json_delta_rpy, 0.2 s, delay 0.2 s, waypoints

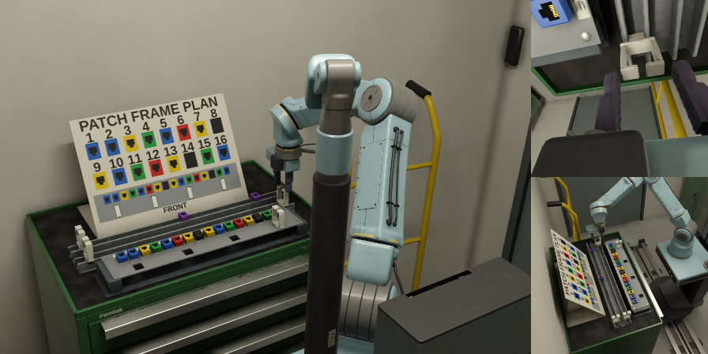R 556 -136 87, 0 -1 -100, 100 1 0, 45. Base. Camera -706 669 886, 77 -45 -46, -50 -87 1

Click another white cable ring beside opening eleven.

{"arm": {"position": {"x": 1.9, "y": -0.3, "z": -17.9}, "rotation": {"roll": 0.4, "pitch": -0.2, "yaw": -0.5}}, "base": {"forward": 0.0, "left": 0.6, "turn_left": 0.0}}
